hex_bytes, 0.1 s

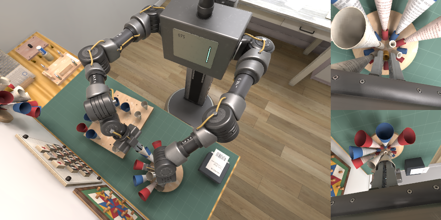R -165 703 118, 35 89 -30, 56 6 82, 5. L -62 843 23, -9 99 5, 48 0 88, 14. Base. Camera 925, -6 91 40, 100 7 0

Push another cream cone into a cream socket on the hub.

7C87FA9097F87DE880ED5800800800800800800E90800800800
